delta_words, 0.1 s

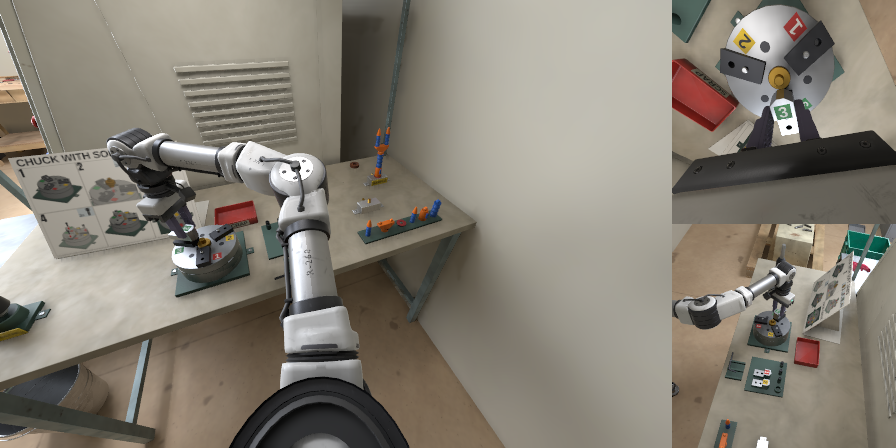R -404 414 438, 0 100 0, -13 0 -99, 30. Base. Camera 547, 0 67 74, 100 0 0

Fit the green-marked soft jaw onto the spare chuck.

R down 4 tipaway 0 close 30 B500500500
